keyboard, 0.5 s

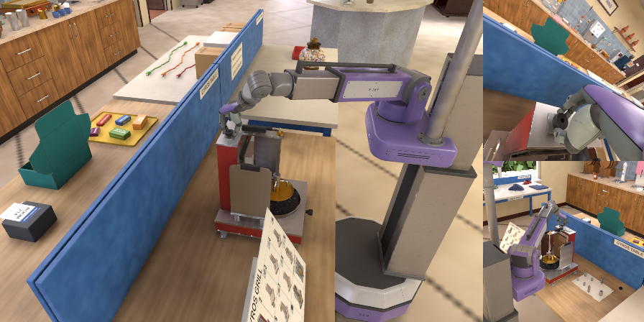R -45 607 1009, 0 100 0, -79 0 62, 22, tips 13 29 121, 23 66 122, 7 66 122, -8 29 64, -17 31 56. Base. Camera 1021, 0 59 81, 100 1 0

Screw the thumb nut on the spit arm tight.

> f1 e15 x15 thumb 1 1 -1
